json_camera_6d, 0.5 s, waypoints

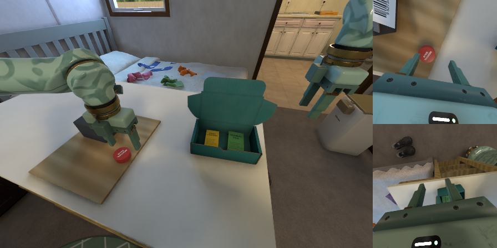R 343 -46 384, 2 75 67, -23 65 -72, 50. L -184 58 410, 3 74 68, 98 11 -17, 73. Base. Head 14 42. Camera 390, -2 -74 -67
{"right": {"position": [0.343, -0.046, 0.384], "rotation": [0.973, 0.138, -0.185, -0.230, 0.651, -0.723], "gripper": 0.050}, "left": {"position": [-0.184, 0.058, 0.410], "rotation": [0.204, -0.668, 0.716, 0.978, 0.115, -0.173], "gripper": 0.073}, "base": [0.000, 0.000, 0.000], "head": [0.250, 0.732]}

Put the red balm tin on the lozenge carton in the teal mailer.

{"right": {"position": [0.343, -0.046, 0.385], "rotation": [0.973, 0.138, -0.186, -0.230, 0.651, -0.723], "gripper": 0.050}, "left": {"position": [-0.205, 0.063, 0.413], "rotation": [0.213, -0.662, 0.718, 0.977, 0.127, -0.172], "gripper": 0.073}, "base": [0.000, 0.000, 0.000], "head": [0.250, 0.732]}
